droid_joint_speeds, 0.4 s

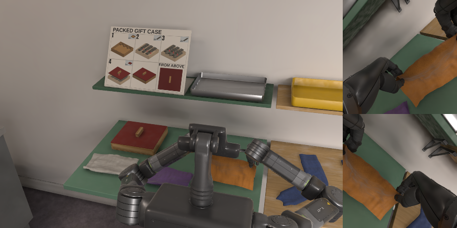R joints 82 34 -61 115 36 -91 59, 573 -104 870, 20 0 -98, 98 9 19, 0, tips 15 35 124, 22 47 124, 5 46 125, -12 47 122, -27 49 109. L joints 72 26 -49 113 29 -97 49, 575 87 869, 20 0 -98, -97 12 -20, 0, tips 16 -40 122, 21 -53 124, 5 -51 123, -13 -49 122, -28 -51 109. Torso joints 153. Base. Camera -597 -158 1788, 82 29 -50, 30 -95 -5

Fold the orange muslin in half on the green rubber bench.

[0.06, -0.04, 0.03, -0.17, 0.00, 0.11, -0.12, 1.00, 0.000, 0.000, 0.000, 0.000, 0.000, 0.000, 0.000, 0.000, 0.000, 0.000, 0.000, 0.000, 0.000, 0.000, 0.000, 0.10, -0.05, 0.01, -0.16, -0.03, 0.06, -0.07, 1.00, 0.000, 0.000, 0.000, 0.000, 0.000, 0.000, 0.000, 0.000, 0.000, 0.000, 0.000, 0.000, 0.000, 0.000, 0.000, 0.000, 0.000, 0.000, 0.000]
